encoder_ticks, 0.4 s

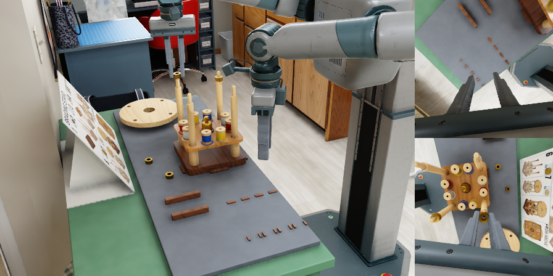R joints 105 18 -88 86 -76 97 -5, 628 -40 286, 0 1 -100, 96 -27 0, 22. L joints 126 60 -124 115 -75 81 18, 525 366 213, 0 0 -100, -51 -86 0, 45. Torso joints 735. Base. Camera 917 1204 749, -25 -84 -48, -95 31 -5
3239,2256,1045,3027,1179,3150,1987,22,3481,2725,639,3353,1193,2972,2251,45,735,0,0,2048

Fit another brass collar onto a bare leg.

3229,2256,1041,3032,1170,3142,1989,17,3481,2725,639,3353,1193,2972,2251,45,735,0,0,2048
